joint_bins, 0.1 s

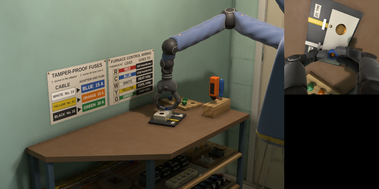R joints 106 11 -111 95 -71 14 141, 753 84 51, -1 0 -100, 84 54 0, 20, tips 0 -21 157, 15 18 160, -15 24 161. Torso joints 637. Camera -668 1781 808, 66 -69 -29, -73 -69 -1

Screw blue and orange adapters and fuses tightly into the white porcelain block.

128 128 128 128 128 128 127 8 128 128 128 128 129 129 128 127 128 128
